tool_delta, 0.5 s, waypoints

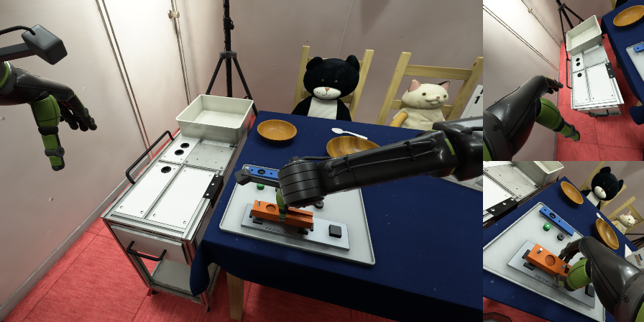R 106 450 354, -1 100 -1, 26 1 96, 29, tips 15 25 124, 24 68 125, 7 69 125, -10 42 56, -22 42 51. L -292 220 322, 0 100 0, 12 0 -99, 96, tips 15 12 123, 21 -106 124, 4 -106 125, -13 -107 122, -28 -104 102. Base. Camera 515, 0 63 77, 100 0 0

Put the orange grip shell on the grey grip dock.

R500501502500500499485t502520494i499489497m499491496r500500500l500500500 L500500500500500500500 B500500500
